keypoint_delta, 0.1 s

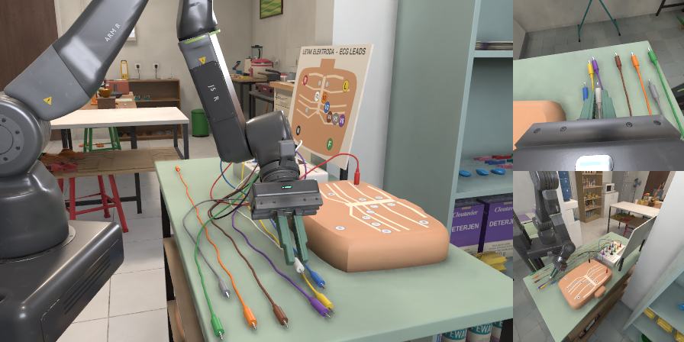R 62 302 608, 16 72 -68, -97 0 -22, 11. Camera 342, 0 26 96, 100 0 0

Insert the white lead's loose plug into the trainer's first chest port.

R503451499480522522501522528
